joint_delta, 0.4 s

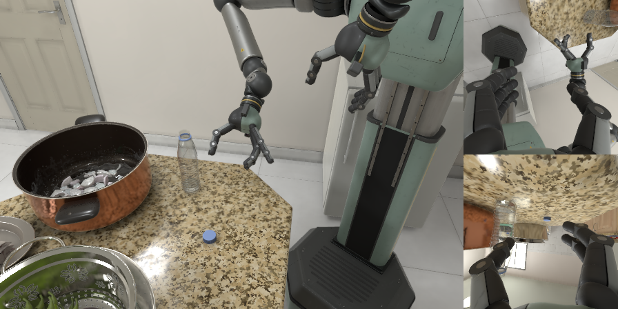R joints 67 80 -122 136 27 -33 -39, 478 -231 93, 81 32 -50, -44 89 -14, 80, tips 0 -54 145, 23 44 147, 0 43 147, -23 103 129. L joints 125 29 -98 123 -56 33 -54, 377 -22 317, -11 -36 -93, 33 -89 31, 84, tips 0 55 146, 23 -47 147, 0 -47 147, -23 -47 147. Torso joints 820. Camera 960 270 610, -56 -58 -59, -71 70 -2

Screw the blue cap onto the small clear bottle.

R600467503525247460569477t500515500i500489500m500490500r500499500 L395577488563607373587483t500491499i500506500m500506500r500506500
